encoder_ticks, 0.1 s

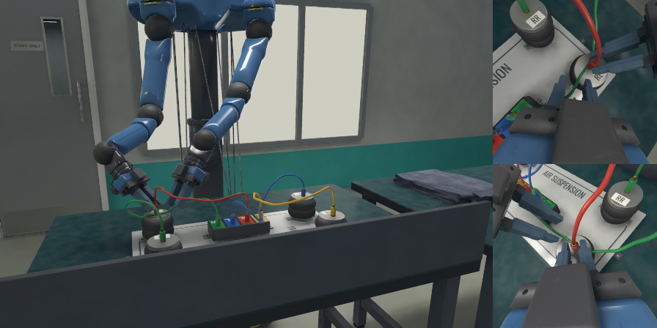R joints 30 16 66 48 -77 -90, 571 -316 125, 48 56 -67, 76 -65 1, 20. L joints -40 39 32 18 -36 -29, 575 -250 125, 34 -52 -79, -84 -54 0, 34. Torso joints 811. Base. Camera 1607 -362 499, -92 31 -24, 32 95 -1
2395,2229,2800,2598,1170,1029,20,1596,2492,2417,2258,1639,1720,34,811,0,0,2048

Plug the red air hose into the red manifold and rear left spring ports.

2395,2229,2800,2597,1170,1028,0,1596,2491,2420,2257,1638,1721,6,811,0,0,2048
